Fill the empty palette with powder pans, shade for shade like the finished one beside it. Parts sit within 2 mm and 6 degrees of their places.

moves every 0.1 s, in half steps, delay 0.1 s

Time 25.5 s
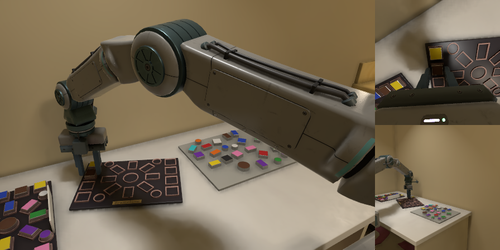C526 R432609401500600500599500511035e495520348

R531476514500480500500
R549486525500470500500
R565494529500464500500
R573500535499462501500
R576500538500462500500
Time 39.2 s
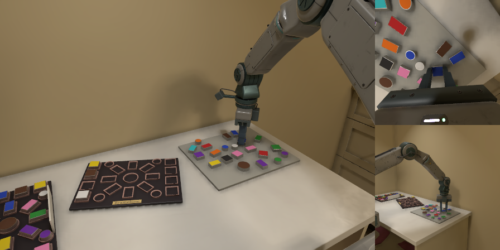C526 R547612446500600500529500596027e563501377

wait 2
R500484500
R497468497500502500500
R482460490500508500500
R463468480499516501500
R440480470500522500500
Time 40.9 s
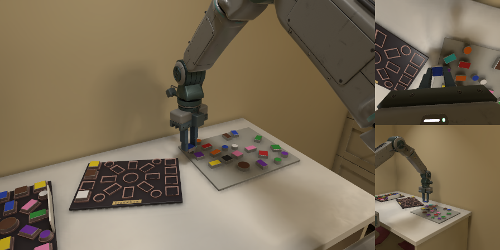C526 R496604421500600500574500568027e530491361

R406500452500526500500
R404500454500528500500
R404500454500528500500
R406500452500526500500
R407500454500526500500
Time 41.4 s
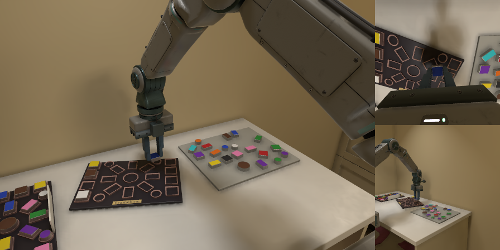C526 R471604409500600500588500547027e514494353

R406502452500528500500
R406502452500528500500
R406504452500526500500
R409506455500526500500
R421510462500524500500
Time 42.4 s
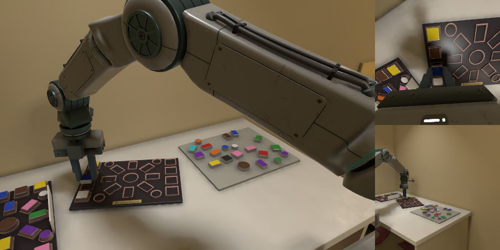C526 R433607390500600500600500510027e494509341

R500500500
hold
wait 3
R500508500
R500518500
R500520500
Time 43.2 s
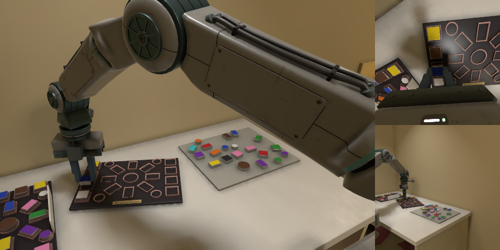C526 R433609390500600500599500510027e494510341

R500516500
R500512500
R500510500
hold
hold
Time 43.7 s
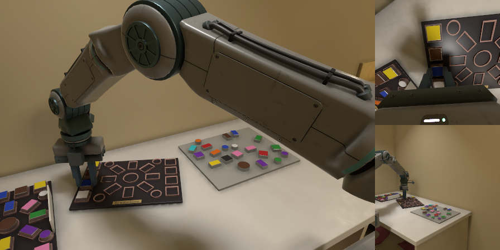C526 R433611390500600500599500510027e493512342

R500498500500500500500
R500492500
R500490500
R500496500
R500504500
R500510500
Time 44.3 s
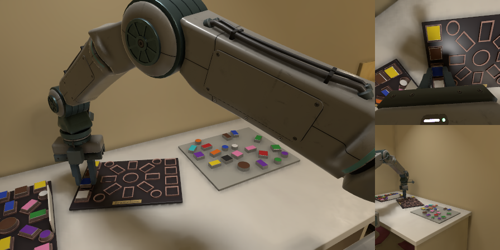C526 R433610390500600500599500510027e493511342

R500510500
R500508500
R500508500
hold
hold
R500496500
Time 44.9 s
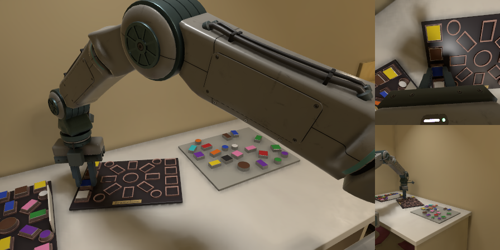C526 R433611390500600500600500510027e493512342

R500486500
R500478500
R500478500
R501486501
hold
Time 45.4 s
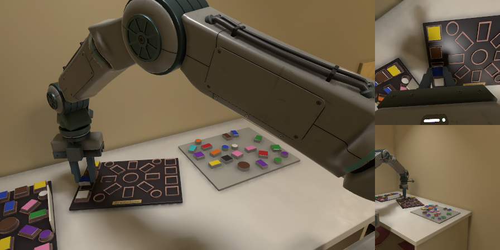C526 R433608390500600500599500510027e494510341

hold
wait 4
R499508499
R500516497
R501518499
R500516500
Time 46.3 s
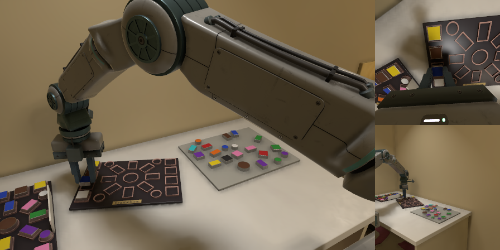C526 R433610390500600500599500510027e494511341

R500512500
R500510500
hold
hold
R500502500500500500510
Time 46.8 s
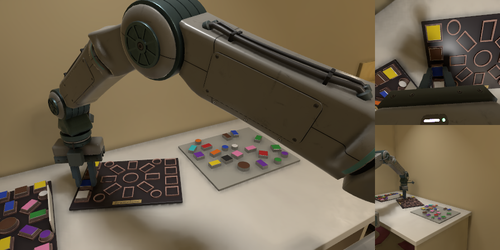C526 R433611390500600500599500510027e493512342

R500500500500500500508
hold
hold
hold
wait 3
R500484500
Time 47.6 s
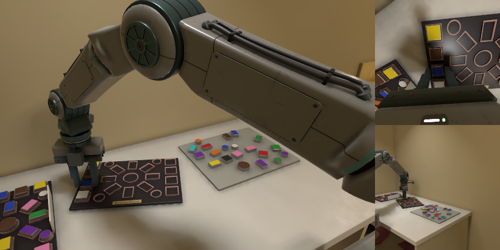C526 R433612390500600500599500510035e493512342

R504470501
R520468506500498500500
R539476515500496500507
R563486525500494500500
R583494531500492500500
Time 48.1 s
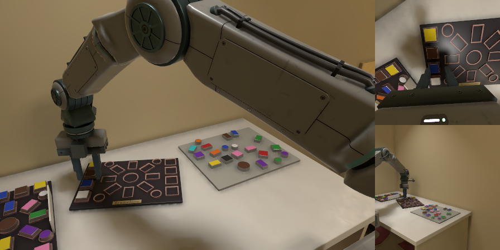C526 R437606392500600500599500511042e496506342

R594500534500492500500
R597500536500492500500
R597500536500492500500
R600500536500492500500
R600498536500490500500
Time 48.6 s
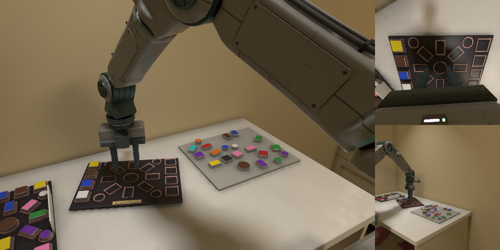C526 R464605401499600500598501519042e511493349

R600498536500492500500
R600500536500492500500
R599500538500492500500
R600500536499492499500
R599498538500492500500
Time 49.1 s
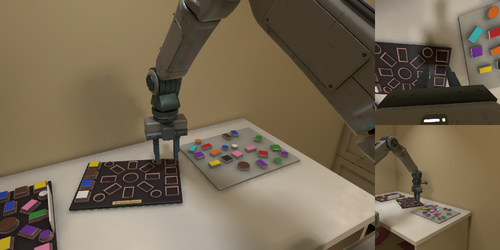C526 R490605411499600500596501527042e526487356

R600500536500492500500
R600500536500492500500
R599500538501492499500
R599500538501492499500
R600500536500492500500
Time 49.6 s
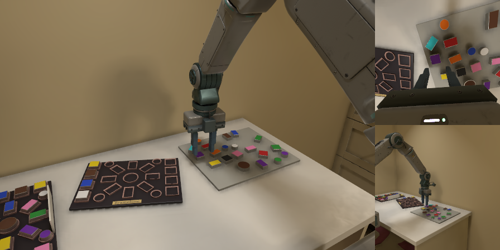C526 R517605421500600500594500534042e541486362

R600502536500492500500
R599504538500492500500
R596506538500492500500
R584510532500494500500
R565514523500494500500
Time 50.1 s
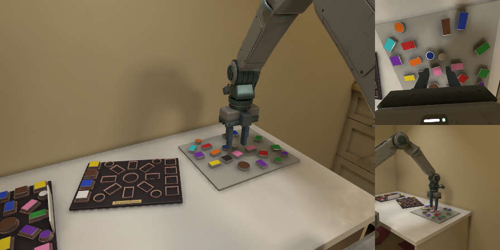C526 R543606431500600500591500541042e556488368

R539512515
R523506509
hold
hold
R500500500
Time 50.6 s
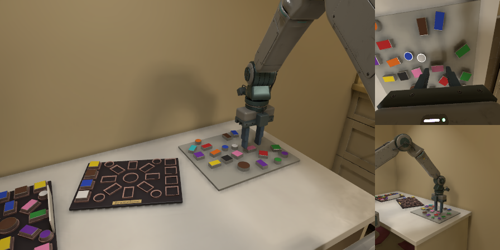C526 R551608433500600500590500543042e559490370

hold
hold
R500500500500498500500
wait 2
R500510500
R499518501500498500500
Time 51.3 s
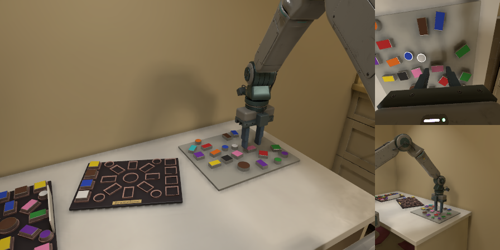C526 R552609433500600500590500544042e559490370

R499518501
R499512501
R500506500
hold
R500500500500500500486
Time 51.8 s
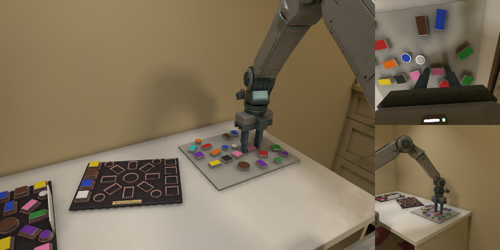C526 R551612434500600500589500545042e559492372

hold
hold
hold
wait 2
R500482500
R499466499
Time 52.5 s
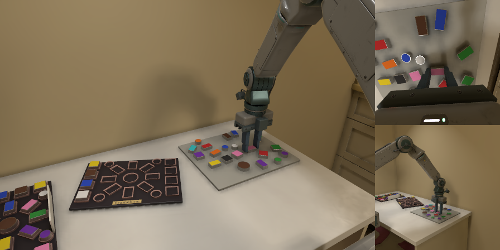C526 R551612434500600500590500545033e559491371

R482462496500508500500
R459468490500518500500
R432482482500526500500
R414492478499530499500
R401498473499532499500
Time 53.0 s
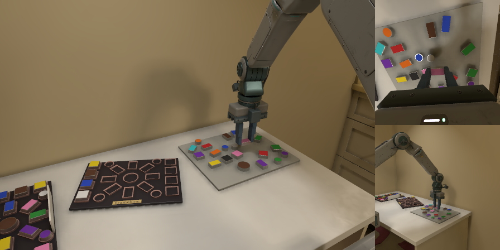C526 R541604431500600500595500531033e551487366

R396500473500532500500
R396500473500532500500
R396500473500532500500
R394500472500532500500
R394500472500532500500
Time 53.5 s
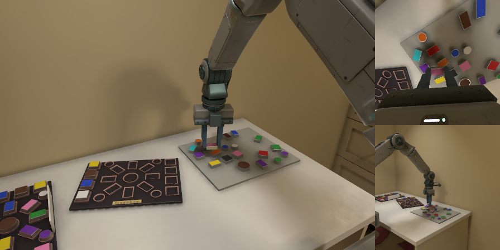C526 R513604424500600500600500502033e532488361

R396500473500532500500
R396500473500532500500
R396500473500532500500
R394500472500532500500
R396502473500532500500
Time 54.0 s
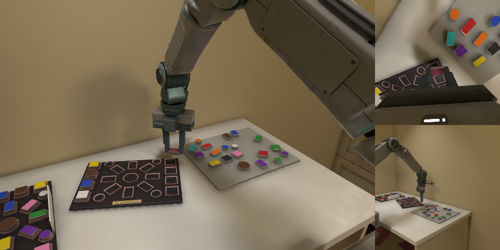C526 R485604417500600500596500472033e515494354

R396502473500532500500
R396504473500532500500
R398506473500532500500
R413510479500528500500
R432512482500524500500
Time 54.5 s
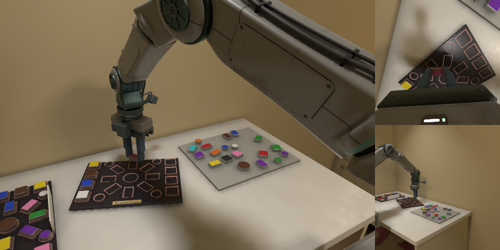C526 R457605410500600500584500446033e501505347

R458510491500518500500
R477506494500510500500
R492504497
hold
hold
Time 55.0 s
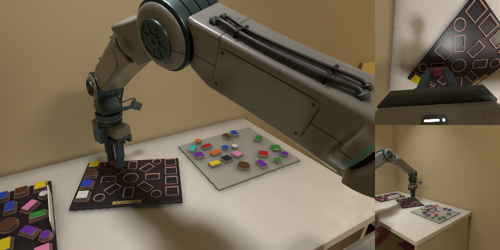C526 R448607408500600500578500437033e498510346

hold
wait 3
R503510500
R503518500
R503520500
R501516501
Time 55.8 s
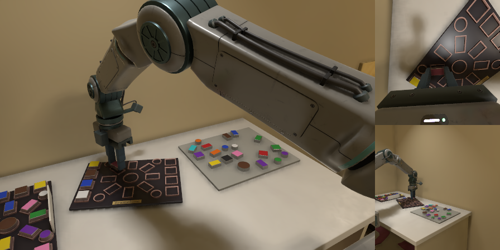C526 R449610408500600500578500437033e498511347

R500512500
R500508500
hold
R500504500
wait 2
R500502500500500500510
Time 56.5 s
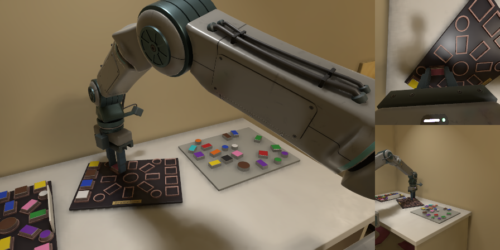C526 R449611408500600500578500437033e497512347

R500500500
hold
hold
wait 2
R500484500
R504470501
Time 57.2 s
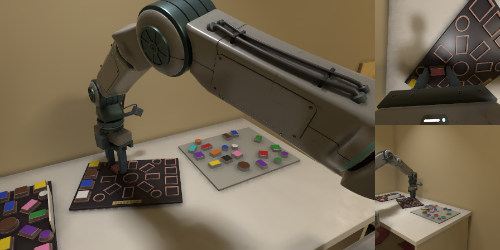C526 R449611408500600500578500437043e497511347

R520466506
R541476513500502500485
R566488522
R586496528
R597498531
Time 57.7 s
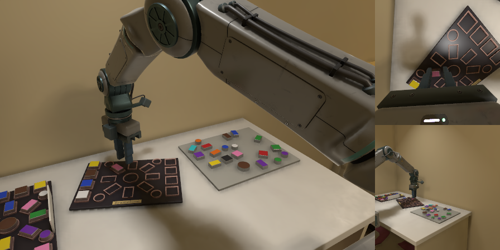C526 R459605411500600501577500436028e504502349

R601498535500502500500
R603500534
R603500534
R603500534500502500500
R606500534
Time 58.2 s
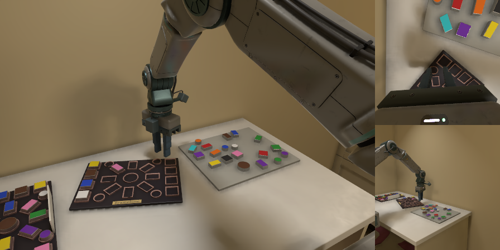C526 R487605420500600500576501435028e516495355

R604500535
R603500534
R603500534500502500500
R604500535
R604504535
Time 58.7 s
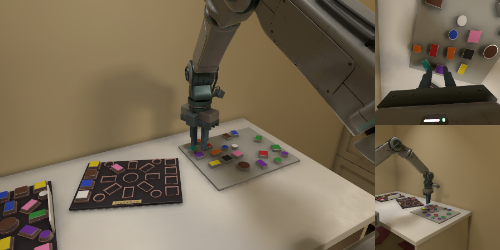C526 R515605429499600500575501434028e530492362

R600506534500502500500
R586510528
R569512522
R544512513
R523508509
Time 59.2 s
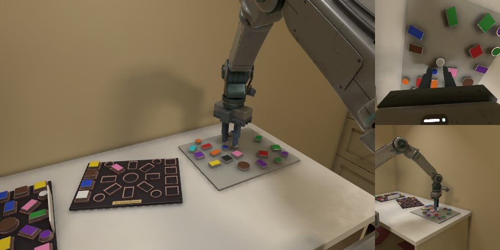C526 R537608436499600500575501434028e541494369

R508504503
hold
hold
hold
hold
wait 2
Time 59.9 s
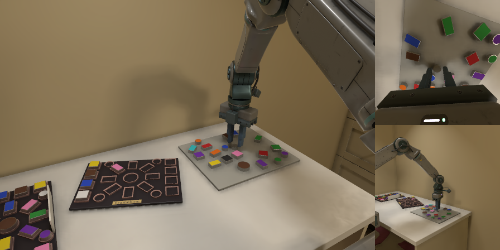C526 R539609437500600500575500434028e541494369

R499508501
R499516501
R499516501
R500512500
hold
hold
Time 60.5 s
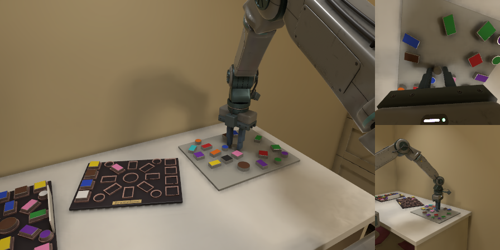C526 R539612437500600500575500434028e541496370

hold
R500500500500500500487
hold
hold
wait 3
R500484500
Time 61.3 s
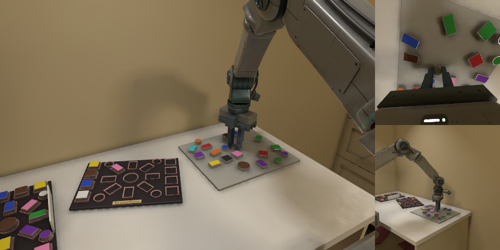C526 R539612437500600500575500434021e541496370

R497466500
R482460496500494500500
R462470490500486500500
R435482485500480500500
R417490481499478499500
